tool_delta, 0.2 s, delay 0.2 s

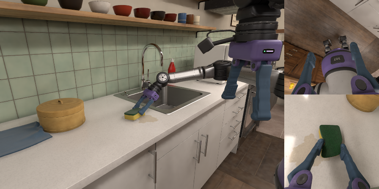R -22 334 809, -62 67 -41, -54 1 84, 44. L 204 120 324, 0 100 0, 0 0 100, 100. Camera 367, 0 30 96, 100 1 0

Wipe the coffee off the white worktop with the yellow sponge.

R549524508493500506499 L500500500
